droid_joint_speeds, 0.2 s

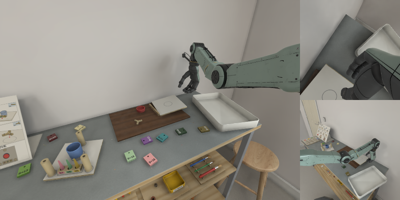R joints 21 61 47 7 -109 78, 771 -189 133, 8 68 -73, -8 -72 -69, 38, tips 19 27 149, 27 84 150, 5 85 150, -16 85 145. Torso joints 614. Base. Camera 77 376 500, 81 -36 -46, -43 -90 -5

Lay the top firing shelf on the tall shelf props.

[0.06, -0.25, 0.22, 0.39, 0.05, 0.66, 0.67, 0.000, 0.000, 0.000, 0.000, 0.000, 0.000, 0.000, 0.000, 0.000, 0.000, 0.000, 0.000, 0.000, 0.000, 0.000, 0.00]
